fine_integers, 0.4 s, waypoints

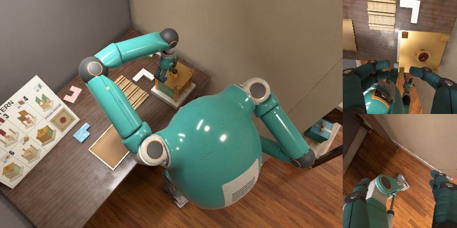R 36 -259 577, 40 -1 -91, -54 -81 -23, 126, tips 0 -75 146, 12 74 147, -12 74 147. L 348 -40 1034, 1 2 -100, 31 -95 -1, 36, tips 0 27 129, 12 -26 130, -12 -26 131. Base. Camera -189 354 2012, 34 -27 -90, -58 -81 3
3619,-25862,57672,-28207,9162,-6014,12610,0,-7496,14555,1151,7371,14671,-1152,7370,14671,34836,-3999,103439,-30877,-4980,-176,3570,0,2690,12945,1152,-2598,13049,-1151,-2582,13055,0,0,0

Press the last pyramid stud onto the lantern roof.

3595,-25875,57683,-28220,9166,-6007,12610,0,-7487,14560,1152,7360,14675,-1152,7360,14675,28636,2183,104121,-30905,-4984,-43,3587,0,2712,12948,1152,-2612,13041,-1151,-2596,13046,1,5,0
